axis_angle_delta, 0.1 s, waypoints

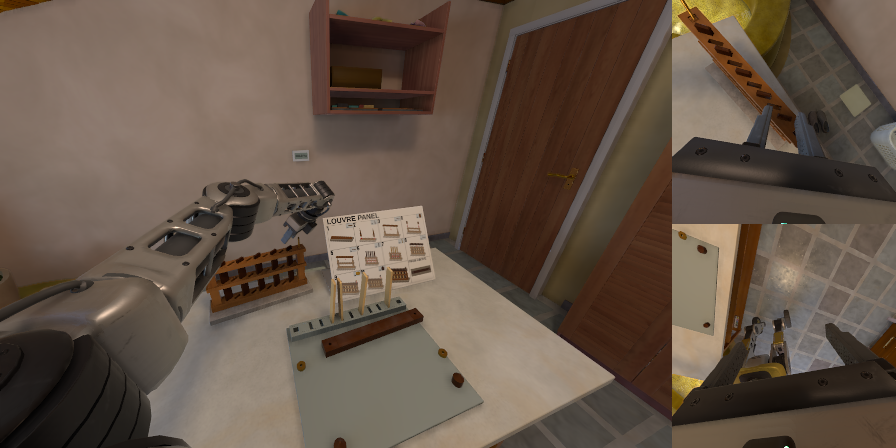R 320 -220 411, 0 0 -100, 0 -100 0, 110. L 526 595 229, -13 60 -79, 98 21 0, 33. Base. Head 39 25. Camera 112 58 583, 70 57 -42, 63 -78 0

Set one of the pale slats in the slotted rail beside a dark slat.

right position: 0.0 0.1 0.0
left position: -1.4 -10.7 3.1; rotation: -0.29 -0.18 0.94 22.1; gripper: 3.7
base: 0.0 0.0 0.0
head: -0.2 0.1
